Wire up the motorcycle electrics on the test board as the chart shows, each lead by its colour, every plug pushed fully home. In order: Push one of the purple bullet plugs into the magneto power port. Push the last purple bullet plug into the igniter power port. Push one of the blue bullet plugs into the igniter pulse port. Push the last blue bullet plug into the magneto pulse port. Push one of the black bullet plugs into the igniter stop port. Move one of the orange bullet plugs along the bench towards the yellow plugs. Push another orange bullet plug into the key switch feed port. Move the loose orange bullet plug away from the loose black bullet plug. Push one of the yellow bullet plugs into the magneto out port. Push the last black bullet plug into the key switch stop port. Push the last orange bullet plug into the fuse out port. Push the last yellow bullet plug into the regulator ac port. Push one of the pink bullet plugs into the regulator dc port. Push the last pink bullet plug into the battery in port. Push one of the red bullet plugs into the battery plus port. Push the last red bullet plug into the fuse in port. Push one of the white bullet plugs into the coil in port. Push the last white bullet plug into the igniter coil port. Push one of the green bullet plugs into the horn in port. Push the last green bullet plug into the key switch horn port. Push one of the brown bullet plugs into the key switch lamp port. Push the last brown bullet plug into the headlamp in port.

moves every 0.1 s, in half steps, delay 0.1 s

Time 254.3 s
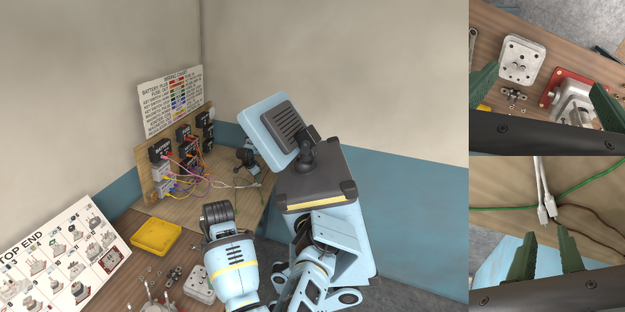C531 R545703525540589519457500590022e577640568 L496660357500600500480500402110e526634292

R528536505500514500500
R510532500501508497500
R499524498501502494500
R491514497503500493500
R487504495503500491500
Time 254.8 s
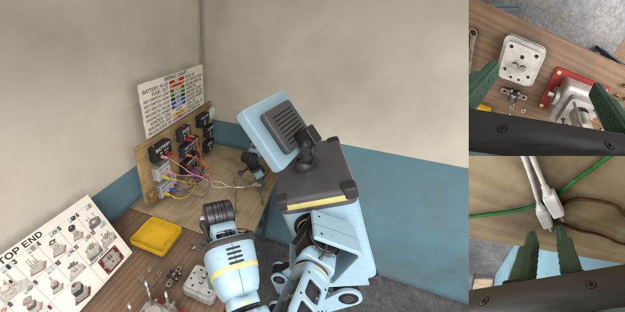C531 R551712526543589515468500595022e583644569 L496660357500600500480500402110e526634292

R489500495503500491500
R493500497503500493500
R496500498503500493500
R497500499503500493500
R496500498503500493500
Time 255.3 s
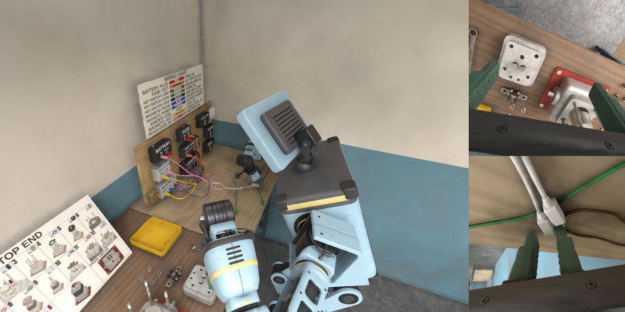C531 R549712525550585517468500595022e575644568 L497660357500600500480500402110e526634292

R496498498502500492500
R497498499502500492500
R496500501503500493500
R496500498503500493500
R496500498503500493500
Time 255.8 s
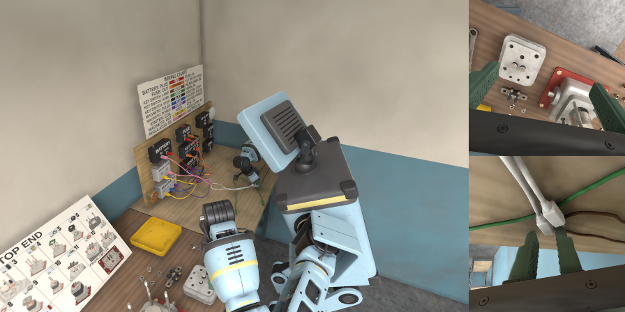C531 R548712525556581519468500595022e570644566 L497660357500600500480500402110e526634292

R497500499503500493500
R497500499503500493500
R496500498503500493500e481494493
R496498498502500492500
R496498498502498492500
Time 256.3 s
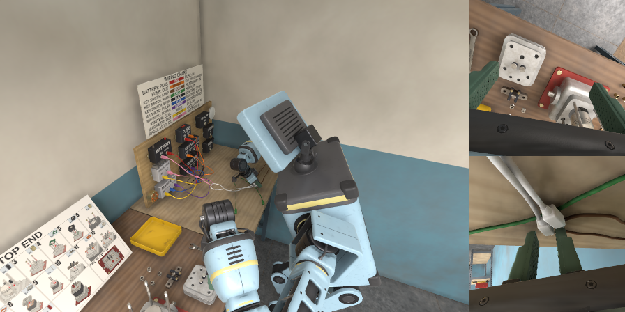C531 R547712524561576521468500595022e565644565 L497660357500600500480500402110e526634292

R497500499503500493500
R497500499503500493500
R497500499503500493500
R497500499503500493500
hold
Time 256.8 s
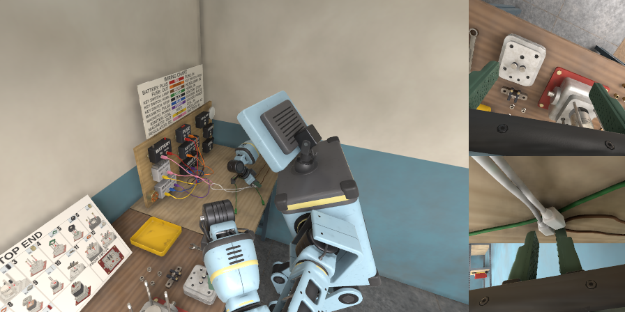C531 R546712524566572522468500595022e561645563 L497660357500600500480500402110e526634292

hold
hold
R497500499499498506500
R494500499497496509500
R494502499497496509500
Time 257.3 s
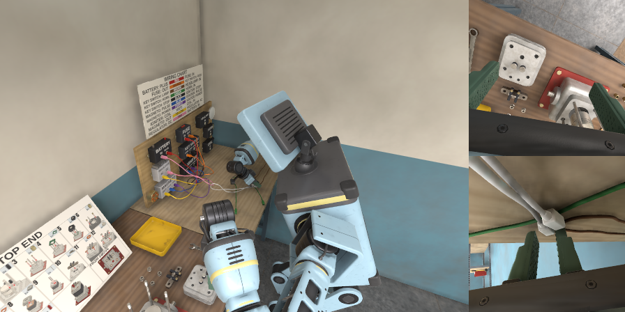C531 R546712524566571523467500594022e560645563 L497660357500600500480500402110e526634292

R494502499497496509500
R493500497497496509500
R493500497495496511500
R494502499495496511500
R494502499497498509500
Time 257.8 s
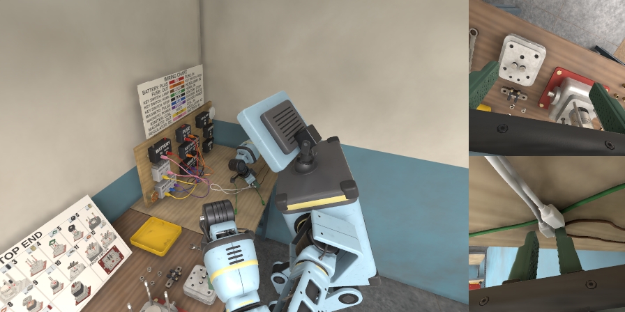C531 R544712523558578523463500593022e563644564 L496660357500600500480500402110e526634292

R494502499496498508500
R496500498496496508500
R496500498
hold
hold
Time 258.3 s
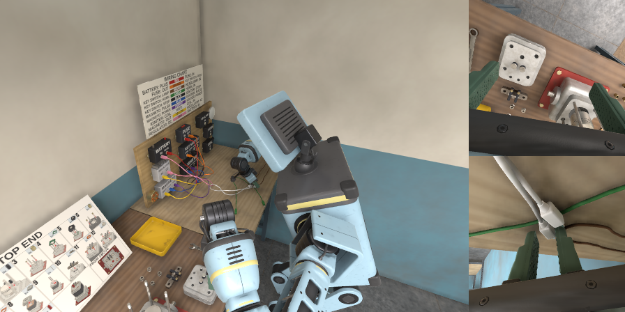C531 R543712523552583522461500592022e565644565 L497660357500600500480500402110e526634292

R500500500500500500478
hold
hold
hold
hold
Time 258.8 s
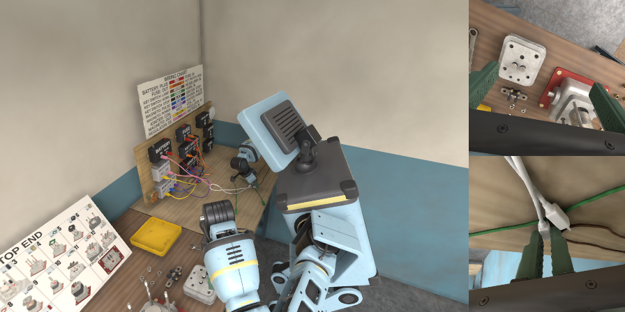C531 R543712523552583522461500592011e565644565 L497660357500600500480500402110e526634292

hold
hold
hold
R497478499
R489452498500504500500
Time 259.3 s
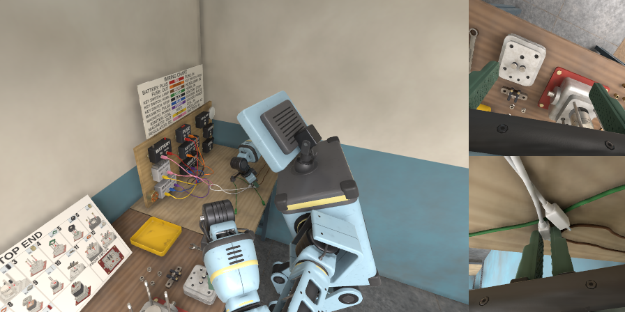C531 R543712523552583522461500592011e565644565 L497660357500600500480500402110e526634292

R479432497499516503500
R472424497499528503500e506468501
R463424499499542506500e508470502
R457426500499552506500e511472502
R455426501500558507500
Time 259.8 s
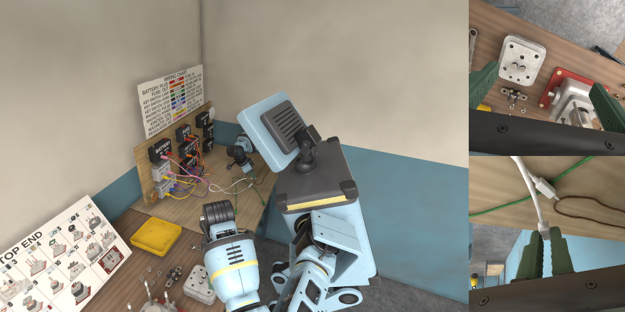C531 R536695522553584511480500598011e567637565 L497660357500600500480500402110e526634292

R455430501500558507500
R461440502500558507500
R465450502502558506500
R473466504502558503500
R479478505501556502500e525494505
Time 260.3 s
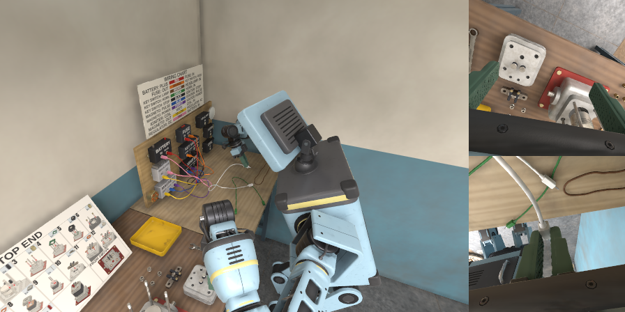C531 R525677523545588483535500594011e570632566 L497660357500600500480500402110e526633292

R482484505501556502500e529496507
R483484507501558502500e529500507
R483486507501558502500e534502508
R483484507502558503500
R483486507503558501500
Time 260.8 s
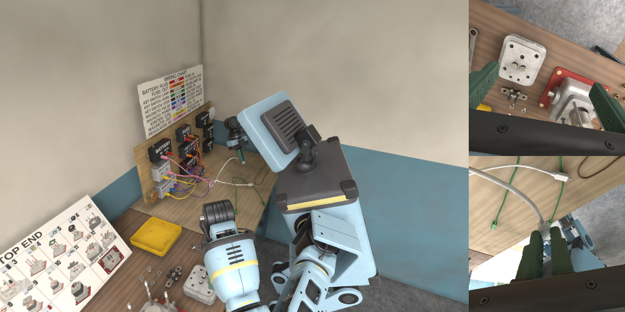C531 R520672525528589463579500561011e578632568 L497660357500600500480500402110e526634292

R481486508503558501500
R482486510503558501500
R483486511503558501500
R486490515500558500500
R492496520500558500500
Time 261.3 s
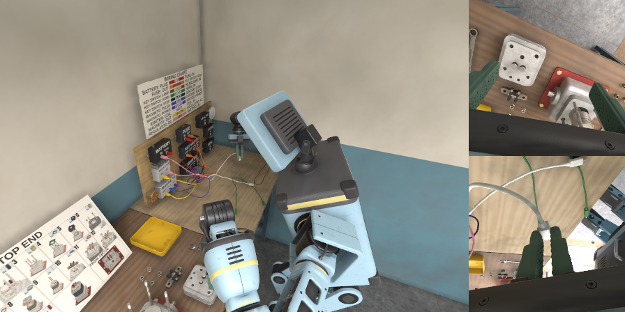C531 R515668527505590456599500511011e586633569 L497660357500600500480500402110e526634292

R498502526500558500500
R502506528498558501500
R504508531497558499500
R505508533497558499500
R504508534498558501500
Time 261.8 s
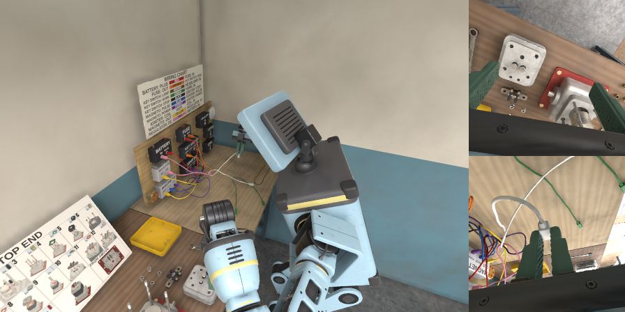C531 R514668535481589459590500457011e599638570 L497660357500600500480500402110e526634292

R504508534498558501500
R506508534498558501500
R505508535498558501500e540522492
R504508538498558501500e532522493
R502504542498558501500e524518493 Le497504499
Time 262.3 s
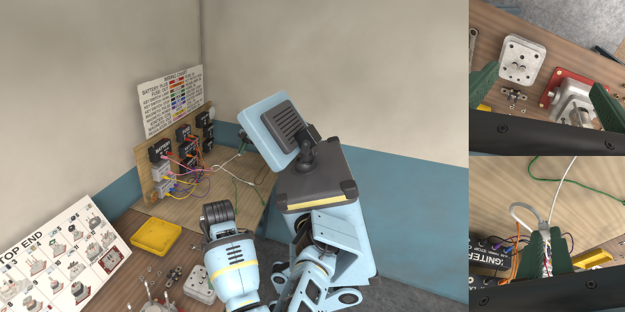C531 R516670544460588474554500416011e611643568 L497660357500600500480500402110e526634292

R485492561499554503500
R470484581499548503500
R468486599499546503500
R473490610501546504500
R480500613502544506500
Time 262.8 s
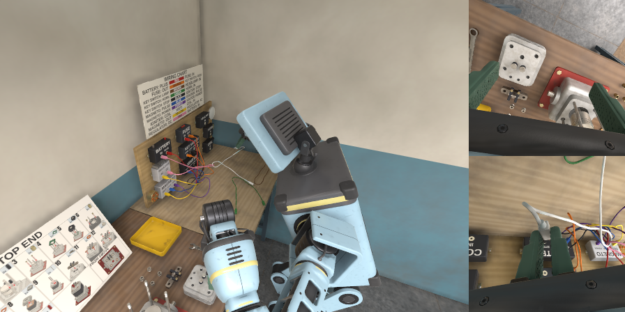C531 R512668563451587496508499400011e613644568 L496660357500600500480500402110e526634292

R479512611502542506500
R465528601502538503500
R450546587502530503500
R439560570501520502500
R433568558501512502500e437482507
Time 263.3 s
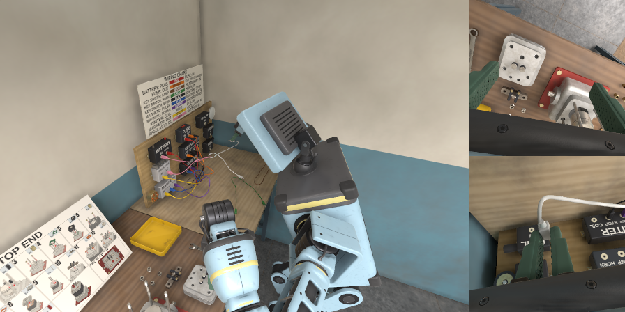C531 R503674591449585515472500404011e606642569 L497660357500600500480500402110e526634292

R429572545501508502500e427480503
R428574539e421486501
R430578535502504499500e415496495
R434568535
R450550526501502502500
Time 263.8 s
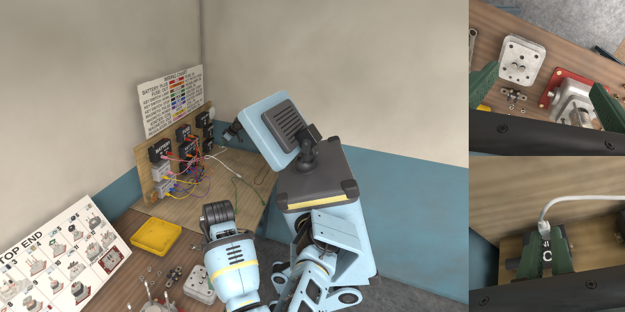C531 R485693604450585519464499407011e585639569 L497660357500600500480500402110e526634292

R467534515
R484518508
hold
hold
hold
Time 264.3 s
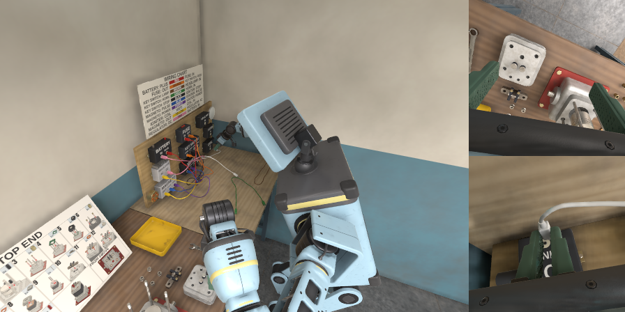C531 R477701609450584520463500407011e575641568 L496660357500600500480500402110e526634292

hold
hold
hold
R499502506502500503500
R496502512503500505500
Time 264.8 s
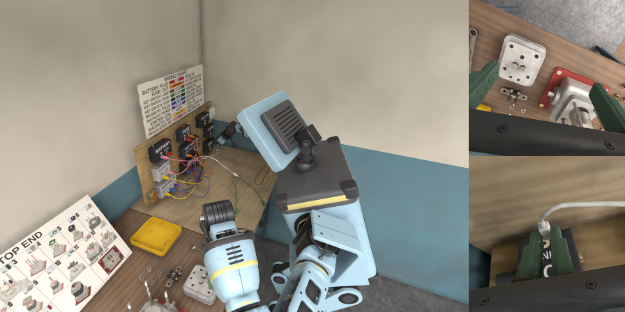C531 R477701608450584520463500407011e575641568 L497660357500600500480500402110e526634292

R496504512503500508500
R495502511503500508500
R492504513
R488506511
R484510508
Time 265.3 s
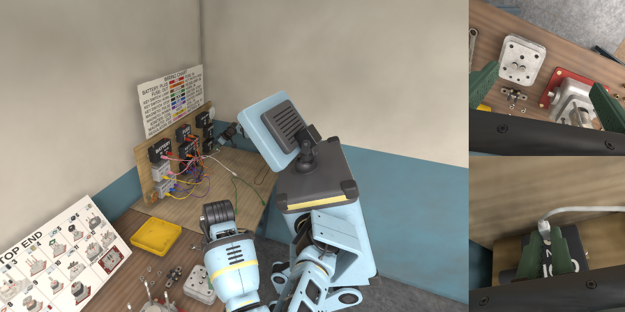C531 R476702611445581522463500407011e575642568 L497660357500600500480500402110e526634292

R482508510
R484504508
R487500506
R491500504
hold
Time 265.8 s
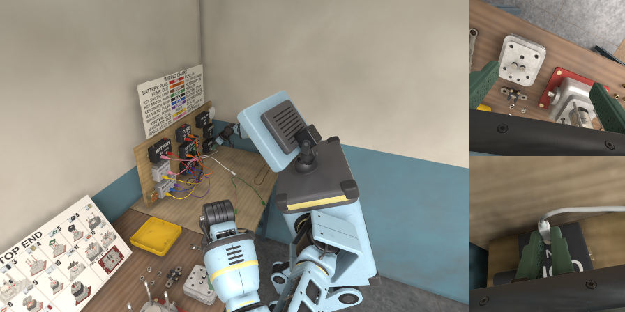C531 R472703613446581522463500407011e569643566 L497660357500600500480500402110e526634292

hold
hold
hold
hold
R496498501501500502500
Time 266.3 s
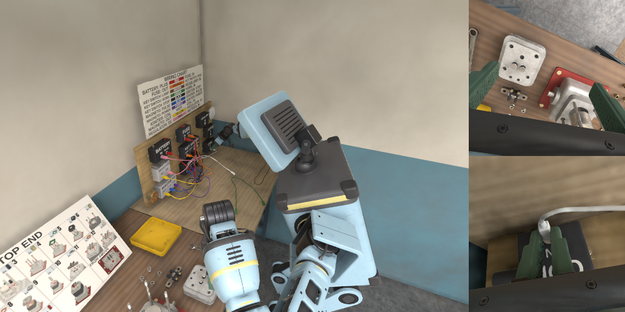C531 R472703613446581522463500407011e568643566 L497660357500600500480500402110e526634292

R492498503
R486498505502500503500
R483498507
R483498507501500504500
hold
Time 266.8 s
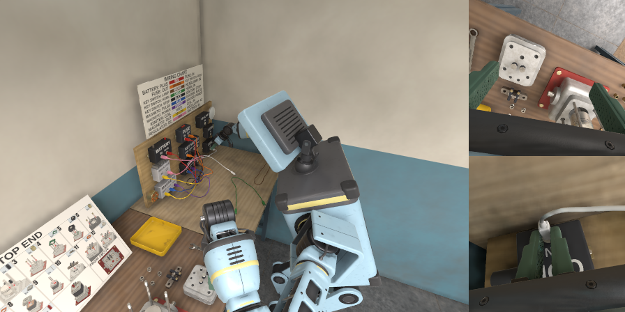C531 R471703614446581522463500407011e567644565 L497660357500600500480500402110e526634292

hold
hold
hold
R494498502
R496498501501500502500
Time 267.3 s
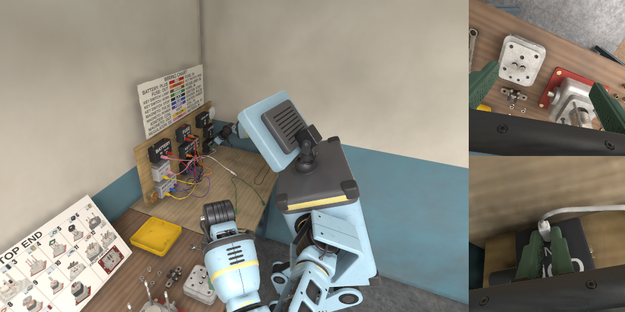C531 R470703614445581522463499407011e566644565 L497660357500600500480500402110e526634292

R502496499500500500500
R505496497
hold
R505496497500498500515
hold
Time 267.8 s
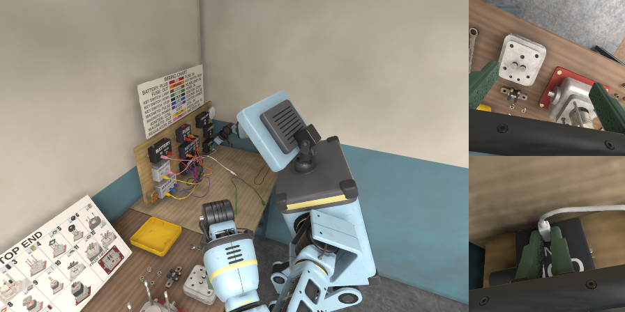C531 R470703614445581522462500407011e567644565 L496660357500600500480500402110e526634292

hold
hold
R502500499499500498500
R506490498497500492500
R511476495495500486500
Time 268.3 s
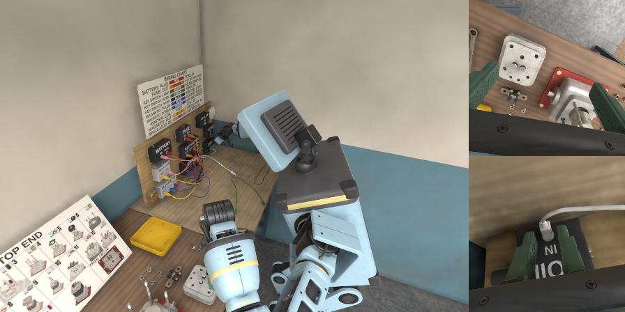C531 R471703614446581521463500407026e568643566 L497660357500600500480500402110e526634292

R514474493494500485500
R514480493492500481503
R514488495493500478500
R511494495494500480500e467486486
R511498498494500485500
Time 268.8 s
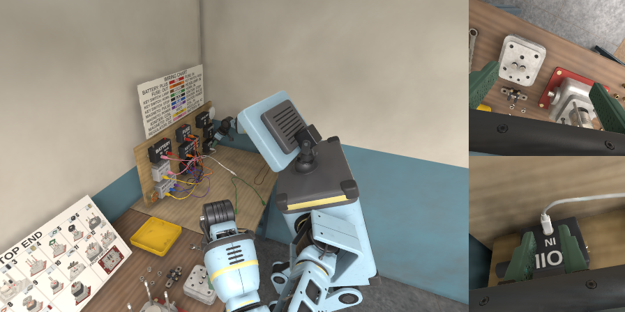C531 R474697612459590516463500407029e563640564 L497660357500600500480500402110e526634292

R509496499495500489500
R504498499497500492500
R502500499
hold
hold
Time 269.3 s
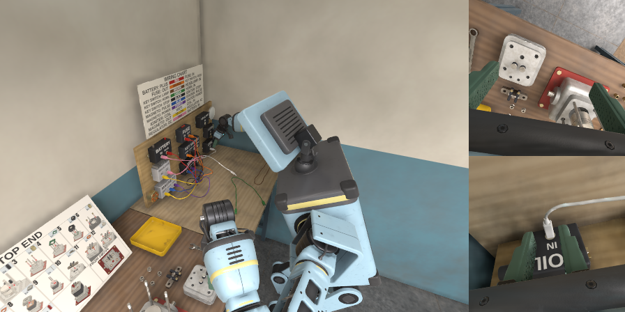C531 R476697611468594513463500407029e558639562 L497660357500600500480500402110e526634292

R513482491500492500500
R529464478500482500503
R545444467499474503500
R553432457499464503500
R556428450499454503500
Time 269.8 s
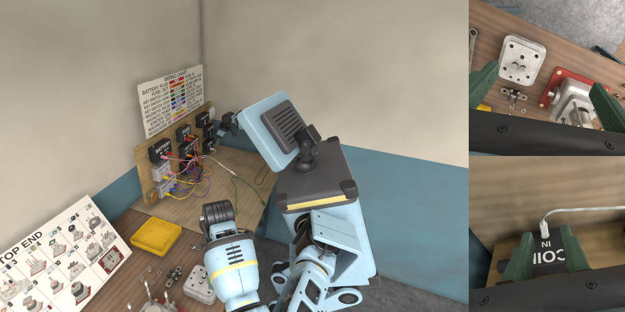C531 R482690607466594509474500403032e569636566 L496660357500600500480500402110e526634292

R552434445499448503500
R541450446499442503500
R529470449499438503500e526498502
R517488454499438503500e510496500
R510496457499440503500e497496499
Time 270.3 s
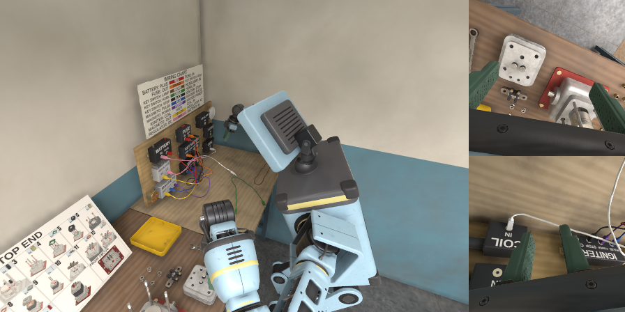C531 R494675593463593492523500403032e585634569 L497660357500600500480500402110e526634292

R508500458497440502500
R509500460497440502500
R509500460498438501500
R509498460499438503500
R509498460497440502500
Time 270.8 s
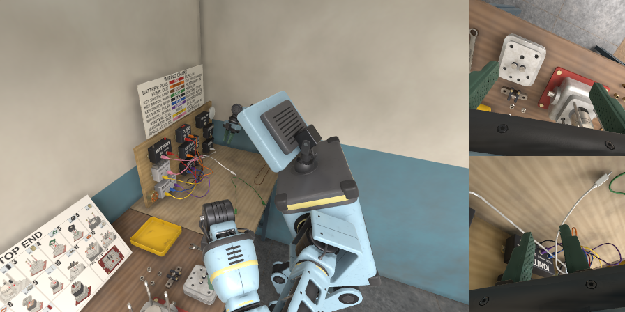C531 R496674582473592471572500431032e582634569 L497660357500600500480500402110e526634292

R512500461497440502500
R513500462497440502500e474492491
R514502464498440501500e474490494
R511508463498440501500
R514522464497440499500
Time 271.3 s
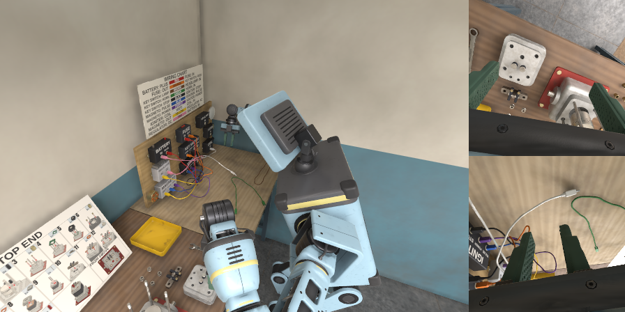C531 R499674571492590458598500482032e576633567 L497660357500600500480500402110e526634292

R515550466497442499500
R515578468497448499500
R514592474497458499500
R513590479497468499500e486520497
R510570486500478500500
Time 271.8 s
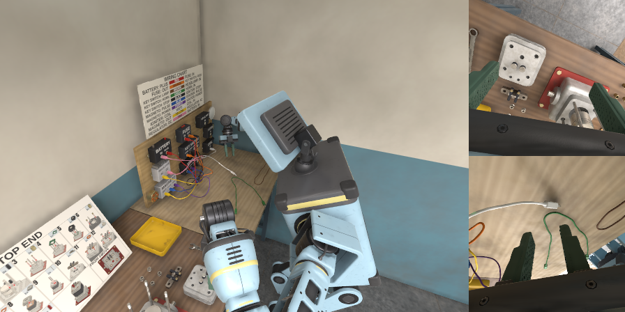C531 R503690562514589457595500532032e570638566 L497660357500600500480500402110e526634292

R506546491500488500500
R502524496500496500500
hold
hold
hold
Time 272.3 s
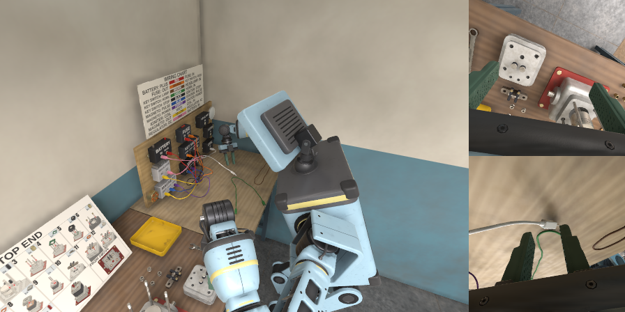C531 R504701560519589459591500542032e569640566 L497660357500600500480500402110e526634292

R501500497500492500500
R498498494500482500500
R497498492500474500500
R499498491500470500500
R499498491500468500500
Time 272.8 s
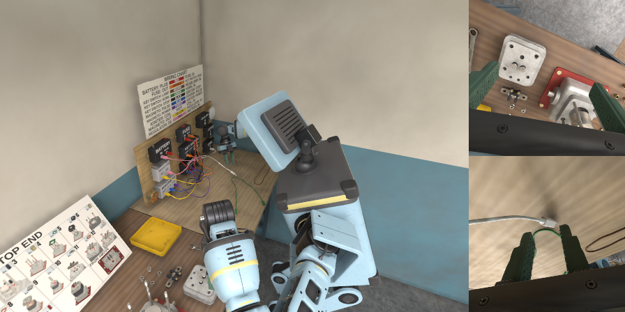C531 R504701559525589462583500555032e566640565 L497660357500600500480500402110e526634292

R498498489500468500497
R496498491500468500500
R497498492500468500500e482490491
R497498492500470500500
R499498491500470500500
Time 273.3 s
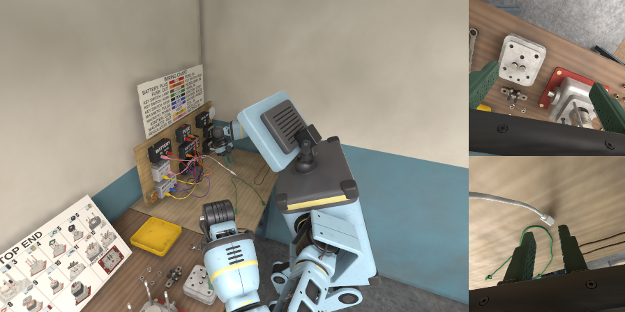C531 R503700556535589471563500577029e560639563 L496660357500600500480500402110e526634292

R500504490504474495500
R503510491509480489496
R509516492513488484500
R512520492517496482500
R512522492518502480500
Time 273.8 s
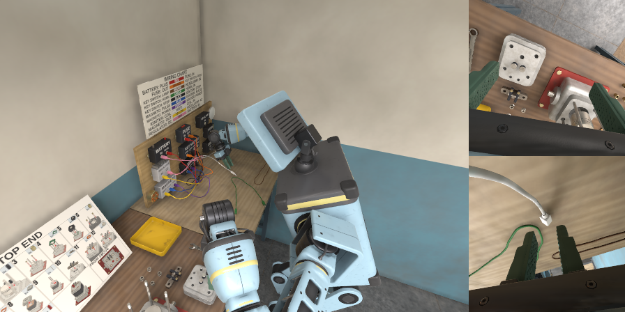C531 R504703554548586485547489587025e555639560 L496660357500600500480500402110e526634292

R513522494518502480496
R513522494517502479500
R510522493517504482500
R508526494511502488500
R507530496506500494500
